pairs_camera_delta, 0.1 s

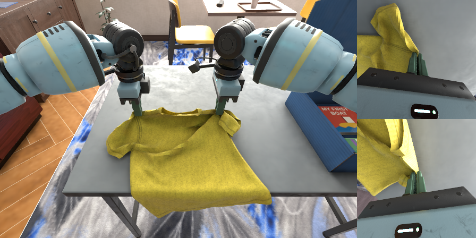R 124 -29 529, 1 70 71, -1 -71 70, 4. L -123 -24 533, -1 70 71, 0 -71 70, 3. Base. Head 0 46. Camera 427, 0 -70 -72

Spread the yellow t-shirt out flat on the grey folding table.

R: position x=+0 y=+8 z=+17 grip=+2 | L: position x=-1 y=+8 z=+17 rotation rx=+0.0 ry=-0.1 rz=+0.1 grip=+3 | head pan=+0.0 tilt=-0.1
